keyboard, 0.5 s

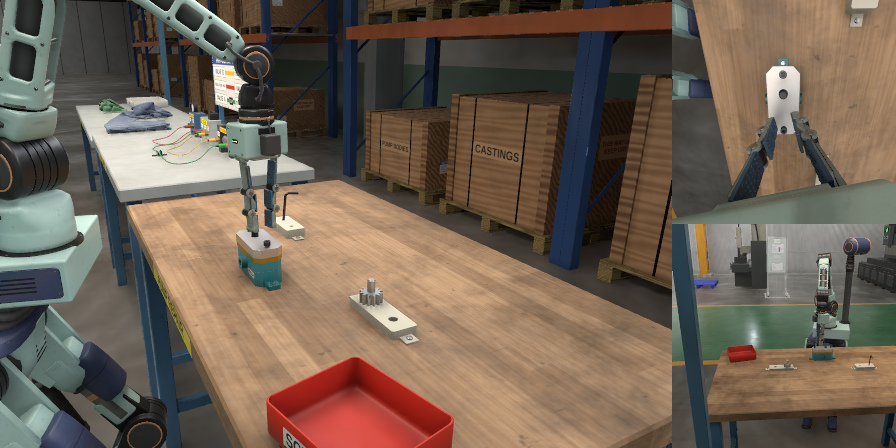R -143 306 958, 0 100 -1, 75 0 67, 27. Base. Camera 431, 0 31 95, 100 0 0

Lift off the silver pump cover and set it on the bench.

> a9 f4 w16 e11 z50
